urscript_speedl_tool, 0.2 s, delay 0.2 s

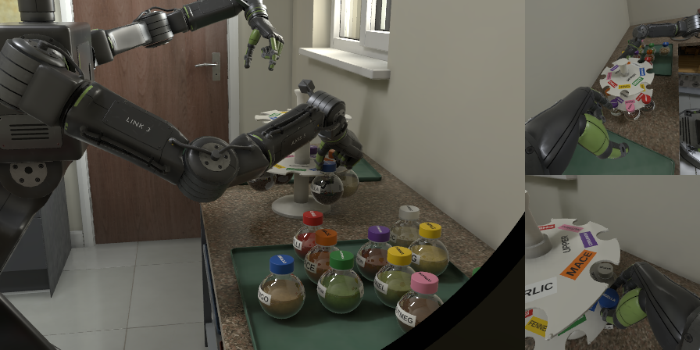R 155 344 1222, -27 82 50, 88 1 48, 21, tips 15 21 124, 15 70 125, 7 45 63, -10 43 56, -22 42 51. L -8 149 1540, -22 94 -26, -76 0 66, 48, tips 15 -4 124, 15 -89 126, 7 -43 74, -10 -40 66, -22 -39 59. Base. Camera 489, 0 29 96, 100 0 0

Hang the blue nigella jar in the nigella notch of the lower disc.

speedl(in_tool([0.016, 0.051, 0.014, 0.00, 0.00, 0.00]), a=5) # right
rq_move(239) # right
set_thumb([0.000, 0.000, 0.000]) # right
set_index([0.000, 0.000, 0.000]) # right
set_middle([0.000, 0.000, 0.000]) # right
set_ring([0.000, 0.000, 0.000]) # right
set_little([0.000, 0.000, 0.000]) # right
speedl(in_tool([-0.002, 0.002, 0.000, 0.00, 0.00, 0.00]), a=5) # left
rq_move(129) # left
set_thumb([0.000, 0.000, 0.000]) # left
set_index([0.000, 0.000, 0.000]) # left
set_middle([0.000, 0.000, 0.000]) # left
set_ring([0.000, 0.000, 0.000]) # left
set_little([0.000, 0.000, 0.000]) # left
set_base([0.000, 0.000, 0.00])
